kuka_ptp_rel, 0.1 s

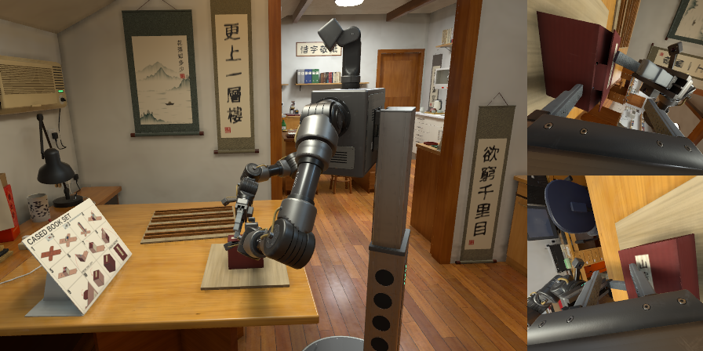R joints 44 1 -65 72 -57 -9 108, 429 170 158, -16 76 -62, 32 -56 -77, 50. L joints -7 48 -37 111 -17 8 115, 366 162 151, 46 -84 -29, 14 -25 96, 110. Torso joints 858. Base. Camera -242 1252 706, 44 -86 -25, -89 -45 -2

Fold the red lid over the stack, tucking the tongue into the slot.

; hold
